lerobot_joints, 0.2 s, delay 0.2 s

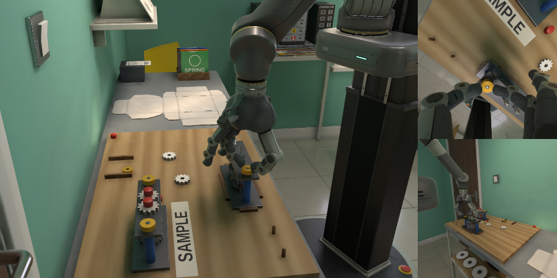R joints -50 50 -42 110 40 48 36, 547 139 118, 0 1 -100, 29 -96 -1, 19, tips 0 -22 159, 30 94 177, 0 20 161, -30 100 175. Torso joints 847. Base. Camera 1016 761 555, -46 -78 -43, -86 51 0
{"j1.pos": -49.7, "j2.pos": 50.5, "j3.pos": -42.2, "j4.pos": 110.4, "j5.pos": 40.2, "j6.pos": 47.8, "j7.pos": 35.7, "grip.pos": 13, "thumb_x.pos": 0.0, "thumb_y.pos": -22.3, "thumb_z.pos": 158.8, "index_x.pos": 30.3, "index_y.pos": 94.1, "index_z.pos": 176.5, "middle_x.pos": 0.0, "middle_y.pos": 20.2, "middle_z.pos": 160.8, "ring_x.pos": -30.3, "ring_y.pos": 99.8, "ring_z.pos": 174.7, "t1.pos": 847.0, "forward.pos": 0.0, "left.pos": 0.0, "turn_left.pos": 0.0}

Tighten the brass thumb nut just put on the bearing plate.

{"j1.pos": -47.2, "j2.pos": 48.9, "j3.pos": -38.9, "j4.pos": 110.4, "j5.pos": 37.4, "j6.pos": 45.5, "j7.pos": 22.7, "grip.pos": 17, "thumb_x.pos": 0.0, "thumb_y.pos": -25.3, "thumb_z.pos": 158.9, "index_x.pos": 30.3, "index_y.pos": 98.6, "index_z.pos": 174.6, "middle_x.pos": 0.0, "middle_y.pos": 22.8, "middle_z.pos": 160.9, "ring_x.pos": -30.3, "ring_y.pos": 103.2, "ring_z.pos": 172.8, "t1.pos": 846.5, "forward.pos": 0.3, "left.pos": 0.0, "turn_left.pos": 0.0}
